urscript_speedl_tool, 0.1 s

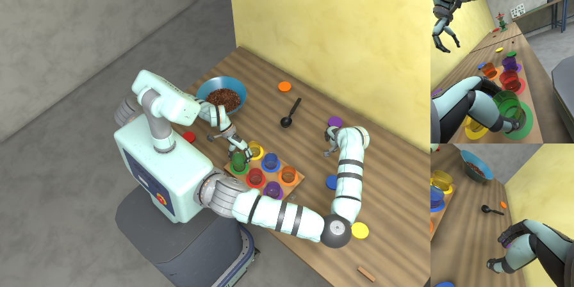R 268 1122 689, 2 100 1, -17 -1 99, 36, tips 13 15 105, 18 63 105, 3 64 105. L -69 1218 705, -13 93 -35, -95 -1 32, 46, tips 13 -9 105, 18 -68 105, 3 -67 106. Base. Camera 1292, -11 83 54, 99 13 0

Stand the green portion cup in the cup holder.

speedl(in_tool([0.021, 0.199, 0.050, -0.07, -0.05, -0.66]), a=5) # right
rq_move(142) # right
set_thumb([0.000, 0.000, 0.000]) # right
set_index([0.000, 0.000, 0.000]) # right
set_middle([0.000, 0.000, 0.000]) # right
speedl(in_tool([-0.020, 0.000, 0.045, 0.00, 0.00, 0.00]), a=5) # left
rq_move(155) # left
set_thumb([0.000, 0.000, 0.000]) # left
set_index([0.000, 0.000, 0.000]) # left
set_middle([0.000, 0.000, 0.000]) # left
set_base([0.000, 0.000, 0.00])
